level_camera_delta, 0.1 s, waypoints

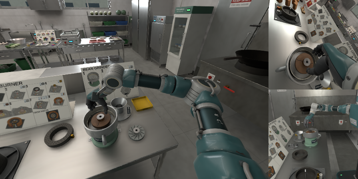R -174 383 375, 0 100 0, -94 0 35, 62, tips 15 8 124, 21 86 125, 4 86 126, -12 86 121, -28 88 109. Base. Camera 596, 0 57 82, 100 0 0

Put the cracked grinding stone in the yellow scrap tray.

R498519498500514500499t500500500i500500500m500499500r500500501l500500500 B500500499
